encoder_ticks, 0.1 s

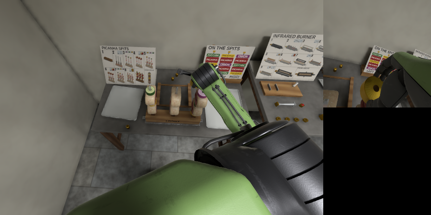R joints 1 35 128 -98 63, 451 -358 433, 18 -4 -98, 61 -78 14, 49, tips 15 15 124, 24 79 125, 6 79 125, -10 42 56. Torso joints 935. Base. Camera 108 -27 954, 46 -20 -87, -40 -92 0
2058,2447,3503,933,2763,49,15,15,124,24,79,125,6,79,125,-10,42,56,935,0,0,2048

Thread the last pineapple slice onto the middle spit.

2063,2443,3501,931,2759,34,17,23,124,23,75,125,6,75,124,-10,43,56,935,0,0,2048
